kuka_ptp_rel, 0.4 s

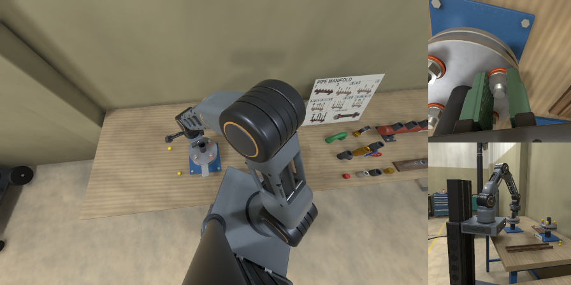R joints -66 30 113 0 38 -76, 231 384 969, 0 0 -100, 63 78 0, 18. Torso joints 583. Base. Head 22 65. Camera -4 189 1589, 39 16 -91, 37 -93 0

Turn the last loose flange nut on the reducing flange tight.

PTP_REL {A1 -0.15, A2 0.15, A3 -0.21, A4 -0.49, A5 0.32, A6 47.31}
GRIP(0.0)
